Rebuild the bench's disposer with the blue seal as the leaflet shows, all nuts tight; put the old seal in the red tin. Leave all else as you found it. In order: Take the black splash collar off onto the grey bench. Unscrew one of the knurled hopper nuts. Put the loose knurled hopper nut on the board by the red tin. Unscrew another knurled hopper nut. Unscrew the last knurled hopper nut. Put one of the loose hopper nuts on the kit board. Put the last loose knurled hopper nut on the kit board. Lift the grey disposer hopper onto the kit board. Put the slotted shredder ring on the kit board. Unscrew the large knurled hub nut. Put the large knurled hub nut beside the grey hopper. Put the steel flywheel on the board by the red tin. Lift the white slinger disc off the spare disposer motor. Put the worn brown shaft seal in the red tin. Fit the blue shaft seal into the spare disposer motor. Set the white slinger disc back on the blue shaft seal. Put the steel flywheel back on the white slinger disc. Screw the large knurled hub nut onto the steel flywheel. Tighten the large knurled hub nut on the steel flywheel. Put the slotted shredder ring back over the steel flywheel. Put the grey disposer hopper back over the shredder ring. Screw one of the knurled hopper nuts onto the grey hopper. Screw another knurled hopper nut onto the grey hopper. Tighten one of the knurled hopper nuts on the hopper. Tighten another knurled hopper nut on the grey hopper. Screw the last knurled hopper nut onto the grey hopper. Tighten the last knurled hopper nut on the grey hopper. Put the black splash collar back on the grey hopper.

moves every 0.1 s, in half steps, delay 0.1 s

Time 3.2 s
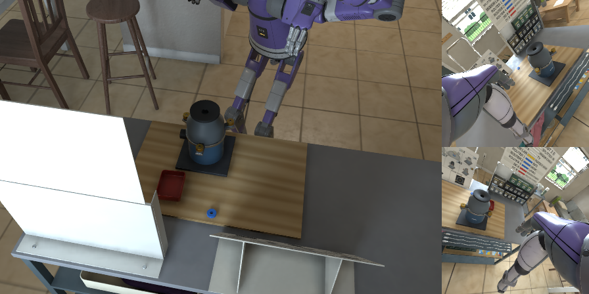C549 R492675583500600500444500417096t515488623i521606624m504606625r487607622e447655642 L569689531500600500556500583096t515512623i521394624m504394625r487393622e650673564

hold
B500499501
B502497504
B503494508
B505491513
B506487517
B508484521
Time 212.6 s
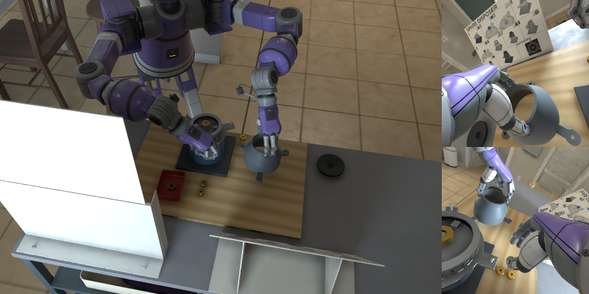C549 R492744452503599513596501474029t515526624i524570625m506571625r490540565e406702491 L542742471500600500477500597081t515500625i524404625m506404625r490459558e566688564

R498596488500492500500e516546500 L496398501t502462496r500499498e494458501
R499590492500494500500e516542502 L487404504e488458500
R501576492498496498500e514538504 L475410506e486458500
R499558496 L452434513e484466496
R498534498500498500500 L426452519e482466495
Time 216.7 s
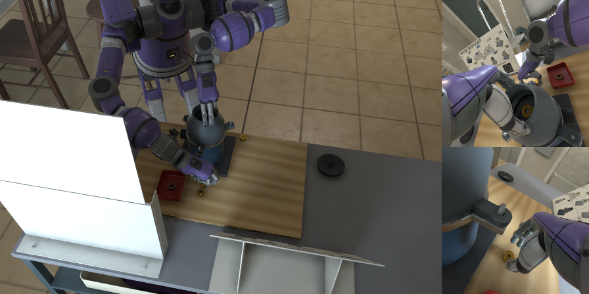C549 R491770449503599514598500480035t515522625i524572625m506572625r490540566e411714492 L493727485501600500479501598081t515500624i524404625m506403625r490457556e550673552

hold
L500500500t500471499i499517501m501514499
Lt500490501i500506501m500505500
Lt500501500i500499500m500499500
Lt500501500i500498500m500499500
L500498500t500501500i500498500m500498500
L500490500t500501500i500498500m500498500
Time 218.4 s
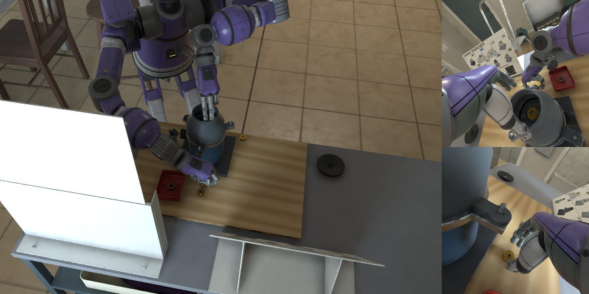C549 R491770448503599514598500480035t515522625i524572625m506572625r490540566e411714492 L497720487499600499479501598081t515501624i524406626m506405625r490460566e552670556

L575506538499500510500t500488500i500511500m500512500e565520564
L585520543500500510500t500488500i500511500m500512500e574534576
L581538540499500510500t500487500i500511500m500512500e564540574
L573558537499498508500t500489500i500512500m500512500e558550571
L562574532499498508500t500495500i500503500m500503500e544554559
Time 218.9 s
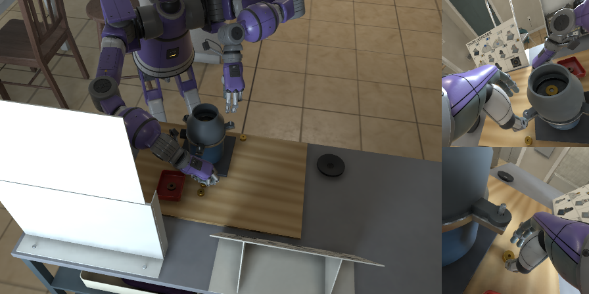C549 R491770449503599514598500480035t515522625i524572625m506572625r490540566e411714492 L515727497491600498479501598046t515484624i524422626m506422625r490460566e570679575

L555586526499500506500t501488498i499507499m500506498r500500499
L543594521501500504500t500501500i500503500m500503500r501500500
L530596515499500504500t499500500i500502500m500502500r501500500
L523604511t501481496i499510498m500510498r500500499
L519604509500500502500t500499500i500501500m500501500r499500500e507546509
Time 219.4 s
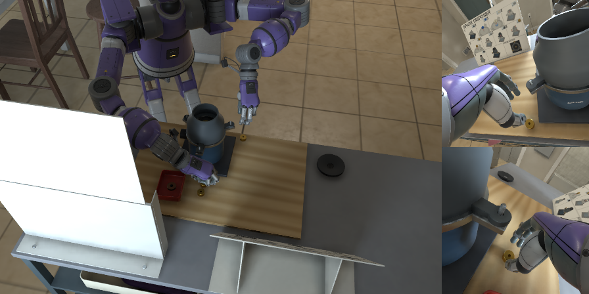C549 R491770448503599514598500480035t515522625i524572625m506572625r490540566e411714492 L526753502487599497479500598032t515476624i524429625m506429625r491460566e576695584

L513590506t501490498i499506499m500506499r499500499e504534503
L507574505t499510502i501496501m500496502r500500501
L502550502m500497501
L500526500
L500510500i500498500
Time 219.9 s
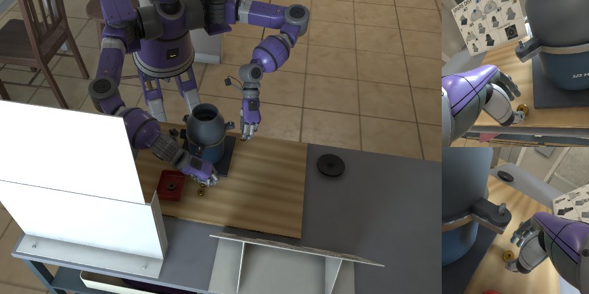C549 R491770448503599514598500480035t515522625i524572625m506572625r490540566e411714492 L528770503486599497479500598034t515478624i524429625m506428625r490460566e577702584

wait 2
L500500500
R500502500 L500502500
R498508502500502500500 L500508502
R495516503 L500516502
R498522502498502502500 L500520502
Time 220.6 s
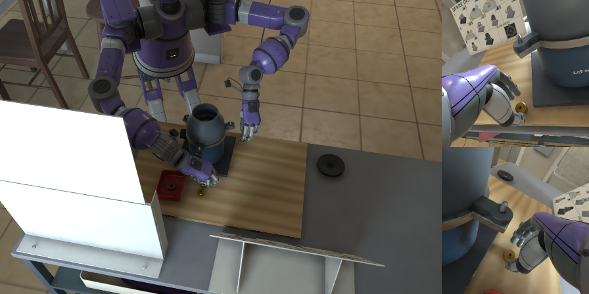C549 R491772449503599514598500479035t515522625i524572625m506572625r490540566e410715492 L528772503486599497479500598035t514478624i524428625m506428625r490460566e577703584

R500524500 L500522502
R500518500500500500500 L500518500
R500512500 L500514500
R500506500
hold
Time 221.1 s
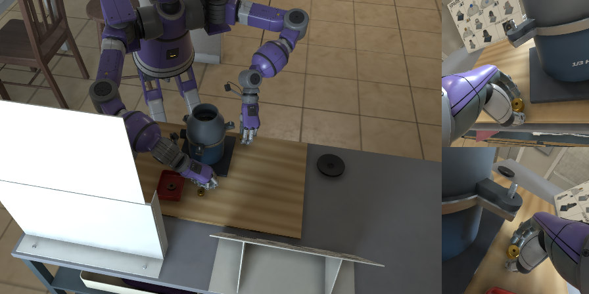C549 R491776449503599513598500479035t515522625i524572625m506572625r490540566e411717493 L528776503486599497479500598035t514478624i524428625m506428625r490460566e576706584

hold
Rt500507500i500495500m500495500 Lt501493500i500505500m500505500
Rt500512500i500490500m500489500 Lt501488500i500511500m500511500
Rt500513500i500489500m500488500 Lt500487500i500511500m500512500
Rt500505500m500489500 L500502500t500499500i500503500m500503500
Rt500502499i499499500m500499499 Lt500495498i499501499m500500499r500500499
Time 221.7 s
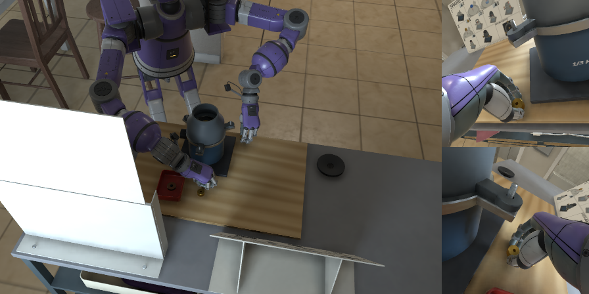C549 R491776449503599513598499479018t515530625i525563626m506564626r490540566e411717493 L528776503487599497479500598019t515470625i524436626m506436626r490460566e576706584

Rt501509497i499497499m500497498r500500499 Lt501488496i499503498m500503498r500500497
Rt502516495i498495498m499494497r500500497 Lt502484494i499507497m500505497
Rt502519494i499492497m499492497 Li499507498r500500497
R498500500r500500497 L500498500t501489497i499508498m500507498r500500497
R498494500i499491497m500491496r500500497 L500492500t501492498i499507499m500505499
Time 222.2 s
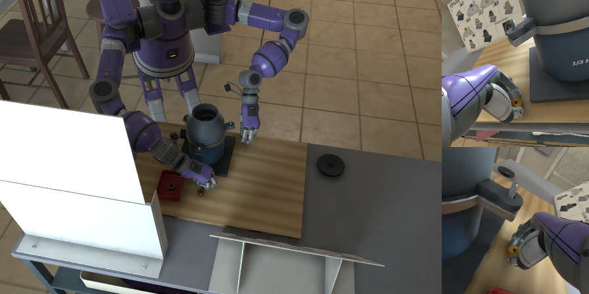C549 R491776449503599513598500479017t515532624i524564625m506564625r490540563e411717493 L528776503486599497479500598017t515467623i524436625m506436625r490460562e576706584

R500472500m500491497 L500470498r500500497
R499442504500502500500r500500497 L498440498i499505499e501464504
R499420506 L495418495t501490497r500499497
R499408508500502500500r500501497e484448496 L489406492
R499406508500504500500e484446498 L487404490
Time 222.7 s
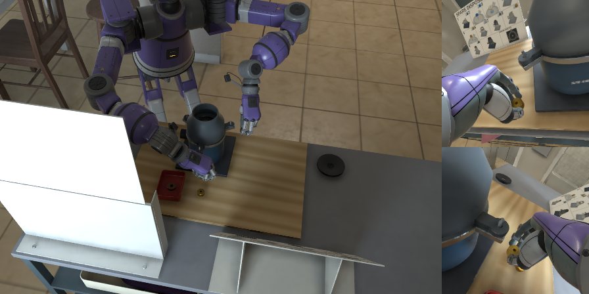C549 R491760450503599513597500478016t515532624i524564625m506564625r490540559e407709492 L527760502486599497478500598017t515468624i524436625m506436625r490459558e577697585

R497402506500504500500e488448498 L487402490r500499498
R498408512502506500500r500501498e488454500 L484406487
R497416520500510500500e482456501 L477412480
R493430531500516500500e469458505 L466424471
R489448547500522500500e456460510 L457446463
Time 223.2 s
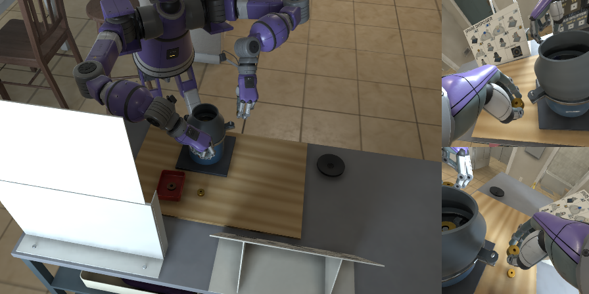C549 R490737455504599512595500469016t515532624i524564625m506564625r490542556e401696492 L521735497487599497479500598017t515468624i524436625m506436625r490458556e573685579

R489476547500522500500 L461478466
R493504533500516498500 L475512478
R497524518502508498500 L489530490
R499528506 L498532498
R500522500 L500522500
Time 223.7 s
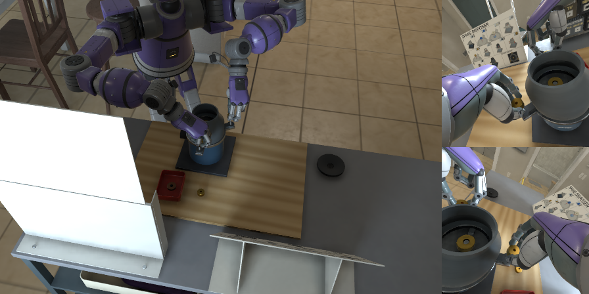C549 R488737462506599512591500457016t515532624i524564625m506564625r490542556e394694494 L515737492487599497479500598017t515468624i524436625m506436625r490458556e570685572

Li498506498r500499500
hold
L500500500
hold
R500502502498500500500 L500502502498498502500
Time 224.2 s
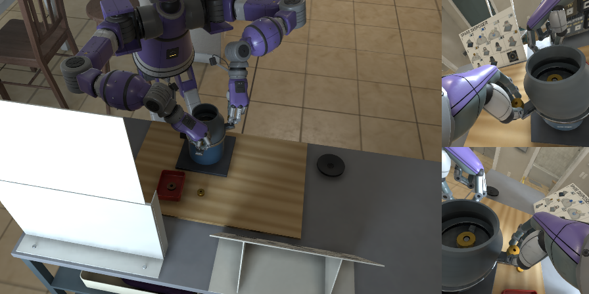C549 R488739462506599512591500458016t515532624i524564625m506564625r490542556e394695494 L515739492486599497479500598017t515468624i523436625m506436625r490457556e570686572

R498506502496500499500 L499506504
R498508502496500497500 L499508504498500500500
R498508502 L500508502
R498508500 L500510500
R500510500 L500510500
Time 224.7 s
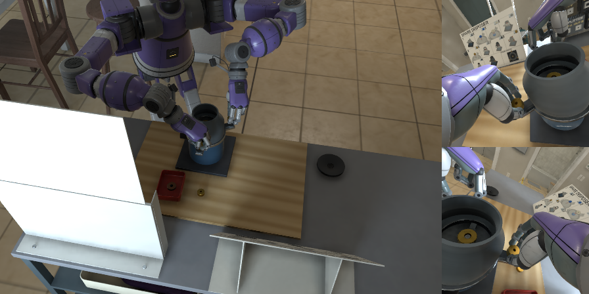C549 R488741462507599510591498458016t515532624i524564625m506564625r490542556e393696494 L515741493486599496478501598017t515468624i523436625m506436625r490457556e570687572

R500510500 L500510500
R500510500 L500510500
R500508500 L500508500
Rt501514496i498492498m500493497r500501500 L500504500
Rt502516495i498491498m500492497 Lt501491498
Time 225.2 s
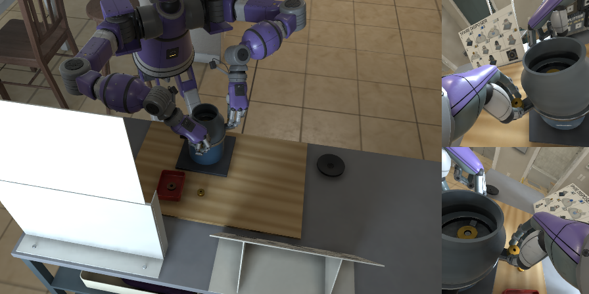C549 R488742462508599510591497458016t515532624i524564625m506564625r490543556e393697494 L515743493486599495478501598017t515468624i523436625m506436625r490457556e571688572

Rt502517495
Lt501489497i499507498m500505498
Rt501509498i499495499m500496499 Lt501494498i500504499m500502499
Rt500500499i500500499m499500500 L500500500t500500499i499500500m500500501
R499502508502500502500t500499500i500501500m500501500 L493500491t500501500i500499500m500499500
R498504524503500505500t500499500i500502500m500502500 L482502471502500500500t500502500i500498500m500498500
R494506523t500498500i500502500m501501499 L484502469t501501500i500497500m500498500
R483504508t500497500i500503500m500498499 L504500484t502496499i500498500m500498500
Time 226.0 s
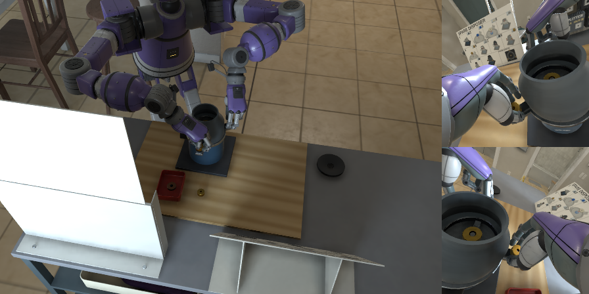C549 R488743465506599511591500458024t515530624i524566626m507572627r490543556e392696494 L512743489486599497478500598027t516476625i524434625m506434625r490457556e568688568

R474500484t500497500m500497498 L525500498t500495499e508496513
R471502467m499492497 L536500499t498493499
R467502461m499489496e487498504 L541500494t494492498
R465504464i497491499m499488497 L542500488t490488498
R492504471i496484498m500496499 L533500507t490482496
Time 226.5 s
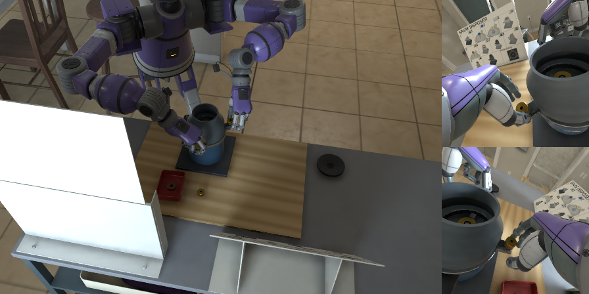C549 R481743459506599511591499458031t515527624i525580627m506567624r490543556e389697495 L520743489486599497478500598032t515480625i523433625m506433625r490457556e570688572

R543502472i498483497m500500501 L514500553t496483496
R563498487t500499500i500494499m500502502r500499502 L494498566t501500500r500502504
R544500515i501502500m500502501r500499505 L477498531t502506502i500499500r500501505
R518500529500502500500r500499505 L460500496t503508502r500501505e486490470
R511500532t503500500r500499505 L451500489r500501505e483488463
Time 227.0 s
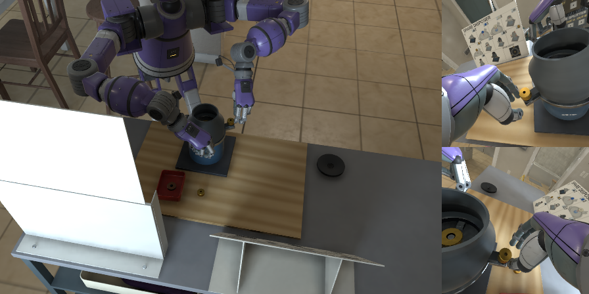C549 R491743459505599512590500457028t507524624i524567625m506567625r490542561e398697493 L517743496487599496477501597028t515472624i522427626m506433625r490458561e573689576

R517500533t508501500r500499504 L448502496e481490467
R524500528t511504500 L461502504i501508499
R510500526t513508500 L477502491i500506499
R476500525t510513499 L498502459i500502500m501512498
R454500513t503507499 L511502453m500511497
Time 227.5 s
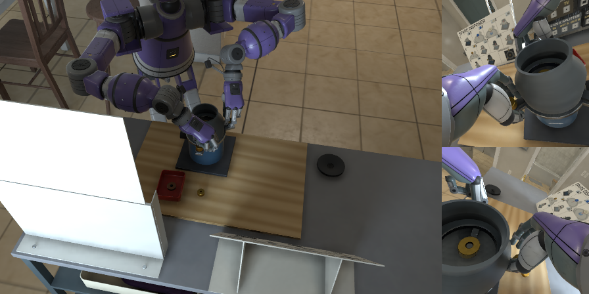C549 R489743466505599512590500457023t518529624i524567625m506568625r490541564e395696493 L512743490486599497478500598025t515474624i523434625m507433625r490459564e568687568

R458500500t502502500e462496511 L515500478i501498500m500503499
R468500483t498499500 L527500498m500499500
R471502465t496497500m499491498 L538500500i500499500m500497501
R468504459m499488497 L543500494t494495500
R463504464m499487497 L540500488t491490499
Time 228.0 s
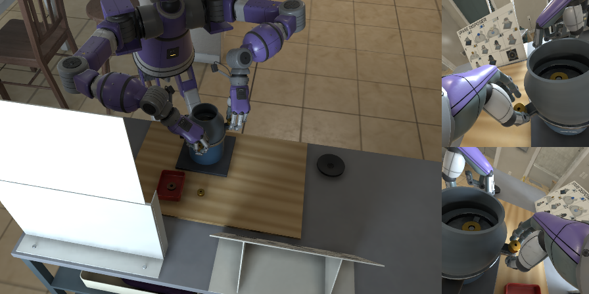C549 R483743461506599512591499458032t516527624i527579626m506569625r490541564e390697495 L518743489486599497478500598036t518484625i524433625m506433625r490459564e570689571

R490504472i496486498m500496499 L527500510t494486498
R542504474i497484498m500501500 L510502556t499492499r500500501e521500546
R565500487i499494500m500503501 L494500566t502500500e518496543
R545500513i500501501m500503501r500499501 L477500531t502503500r500500501
R518500527i501503501r500499502 L460500498t502503500
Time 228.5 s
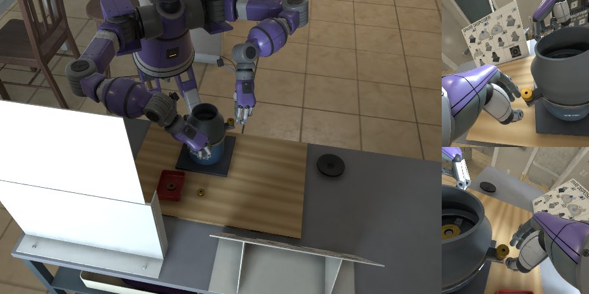C549 R490743458505599512590500457027t511525624i523566625m506567625r490540565e398697493 L519743497487599496477501597026t514473624i523432625m506432625r490459565e573689578

R511502532i501503500 L451500489
R519502535t507502501e504488501 L446500494
R524500528t510504501 L461502504i501508499
R511500524t512509501 L477502491i500506499
R476502525t510513499 L498504459i500501500m500512497
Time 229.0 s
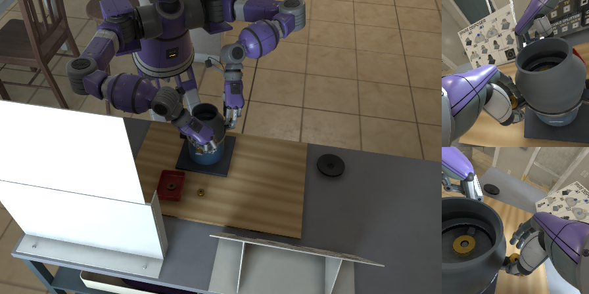C549 R493743464505599512590500457028t516524625i524568625m506568625r490540566e398695493 L511743493486599496478500597027t515474624i523435625m506428626r490459565e569688570

R453502515t504509499 L511502453m500511497
R455500501t502502499 L516500474i500497501m500503499
R468500483t498499500 L527500496m500499500e510496516
R471504465t496497500m499491498 L538500500m500497501
R468504459m499487497 L541500494t495494500m500498501
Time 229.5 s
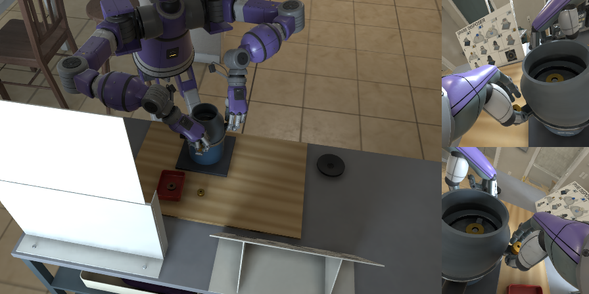C549 R484743462506599512591499458032t516528624i527578626m506572627r490540566e390696495 L517743489486599497478500598036t520483625i524432626m506433625r490459565e569688570

R465504464t498497500i497492499m499487496 L538500488t492489499
R492506471i496485498m500497499 L527500510t495486498
R542504474i497484498m500502501e550496487 L512500556t499490498r500500501
R565500487i500495499e563494485 L494500566t501500500
R545498513i501501500e533494493 L477500531t502503501
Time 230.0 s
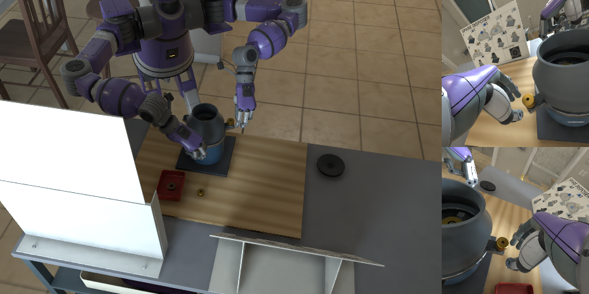C549 R488743456506599513590500457025t515526624i523564625m506567625r490540566e397697493 L521743497486599496478501598023t513470624i524432626m506432625r490459566e574689578

R518500527i501503501m500501500e506492499 L460500496t502504501
R511500532i500503501 L451500489
R517500533t507503501 L448502496
R524500528t510505501 L461502504i501508499
R510498526t511509500 L477502491i500506499
